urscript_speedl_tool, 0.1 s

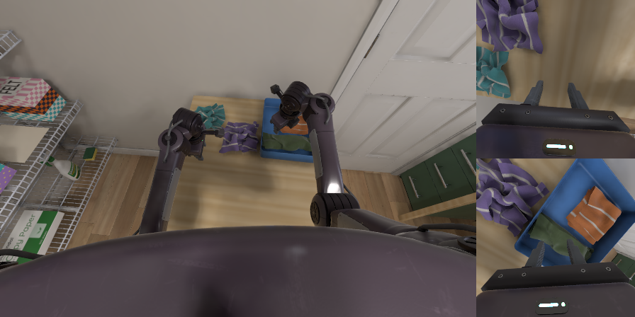R 173 602 479, 2 97 23, 80 -16 58, 45. L -142 632 385, 2 99 13, -10 13 -99, 50. Base. Camera 1489, 0 87 49, 100 0 0

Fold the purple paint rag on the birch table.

speedl(in_tool([0.055, -0.122, 0.004, 0.08, -0.05, -0.67]), a=5) # right
rq_move(151) # right
speedl(in_tool([0.047, -0.053, 0.023, -0.09, -0.04, 0.03]), a=5) # left
rq_move(140) # left
set_base([0.000, 0.000, 0.00])
